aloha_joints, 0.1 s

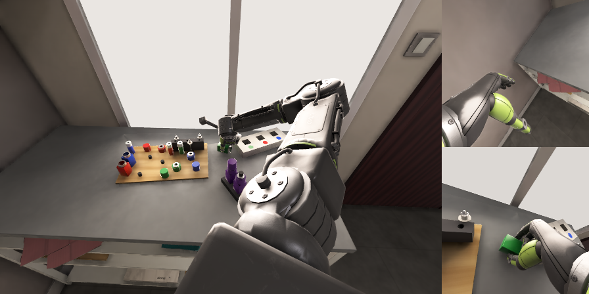R joints 51 98 -83 103 43 -58 118, 331 -633 38, 18 2 -98, 9 -100 -1, 17, tips 15 25 124, 15 70 125, 6 44 67, -10 41 59, -22 41 53. L joints 65 18 -40 93 32 -104 40, 580 111 231, 0 0 -100, -100 0 0, 96, tips 15 12 123, 21 -106 124, 4 -106 125, -13 -107 122, -28 -104 102. Torso joints 387. Base. Head -63 41. Camera 61 -77 583, 35 -67 -66, -89 -46 0
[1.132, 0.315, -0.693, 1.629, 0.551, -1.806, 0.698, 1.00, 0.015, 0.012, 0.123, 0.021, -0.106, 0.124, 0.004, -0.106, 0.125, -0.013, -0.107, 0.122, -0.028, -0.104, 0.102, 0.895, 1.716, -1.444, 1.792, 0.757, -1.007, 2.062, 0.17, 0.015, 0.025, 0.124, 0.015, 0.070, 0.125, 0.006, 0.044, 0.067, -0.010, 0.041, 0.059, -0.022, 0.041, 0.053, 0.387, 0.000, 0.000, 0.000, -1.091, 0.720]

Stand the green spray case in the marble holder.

[1.131, 0.315, -0.693, 1.629, 0.551, -1.807, 0.698, 1.00, 0.015, 0.012, 0.123, 0.021, -0.106, 0.124, 0.004, -0.106, 0.125, -0.013, -0.107, 0.122, -0.028, -0.104, 0.102, 0.905, 1.666, -1.419, 1.789, 0.784, -1.172, 2.181, 0.02, 0.015, 0.031, 0.123, 0.016, 0.065, 0.124, 0.006, 0.044, 0.067, -0.010, 0.042, 0.059, -0.021, 0.041, 0.053, 0.387, 0.000, 0.000, 0.000, -1.090, 0.719]
